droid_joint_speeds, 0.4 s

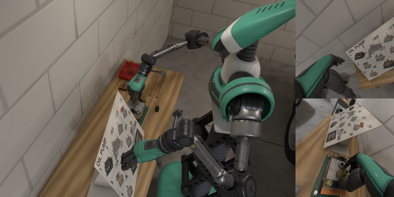R joints 48 53 -64 106 76 -52 -21, 443 -110 101, 1 1 -100, 43 90 2, 22, tips 15 21 124, 15 73 125, 7 43 74, -10 39 64, -21 39 57. L joints 2 56 41 118 66 -101 4, 373 465 342, 0 0 -100, -100 0 0, 96, tips 15 12 123, 21 -106 124, 4 -106 125, -13 -107 122, -28 -104 102. Torso joints 371. Base. Camera 390 1023 1132, 0 -74 -67, -99 -9 11

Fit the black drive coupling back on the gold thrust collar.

[0.04, 0.03, 0.04, 0.06, 0.03, -0.06, 0.04, 0.77, 0.000, 0.000, 0.000, 0.000, 0.000, 0.000, 0.000, 0.000, 0.000, 0.000, 0.003, 0.004, -0.001, 0.000, 0.004, 0.00, 0.00, 0.00, 0.00, 0.00, 0.00, 0.00, 0.00, 0.000, 0.000, 0.000, 0.000, 0.000, 0.000, 0.000, 0.000, 0.000, 0.000, 0.000, 0.000, 0.000, 0.000, 0.000, 0.000, 0.000, 0.000, 0.000]
